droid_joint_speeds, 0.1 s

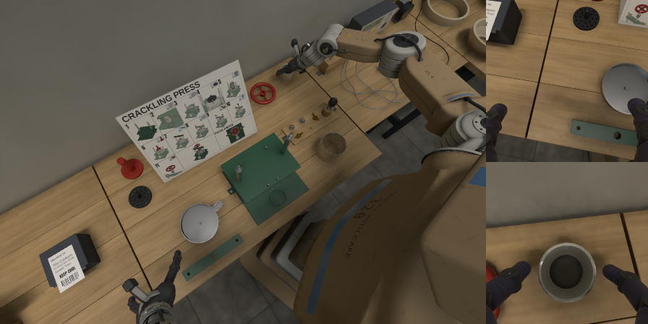R joints 73 48 -92 55 -45 -18 -150, 558 -529 46, 44 -23 -86, -46 -89 0, 78, tips 0 -47 146, 0 47 147. L joints 123 70 -121 135 -65 -18 -125, 392 361 204, 50 -5 -87, -10 -100 0, 126, tips 0 75 146, 0 -74 147. Torso joints 513. Base. Camera 274 164 855, 20 -27 -94, -78 -62 1

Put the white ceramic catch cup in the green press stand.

[0.00, 0.00, 0.00, 0.00, 0.00, 0.00, 0.00, 0.42, 0.000, 0.060, -0.005, 0.000, -0.056, 0.000, 0.00, 0.00, 0.00, 0.00, 0.00, 0.00, 0.00, 0.00, 0.000, 0.000, 0.000, 0.000, 0.000, 0.000, 0.000, 0.000, 0.000, 0.00]
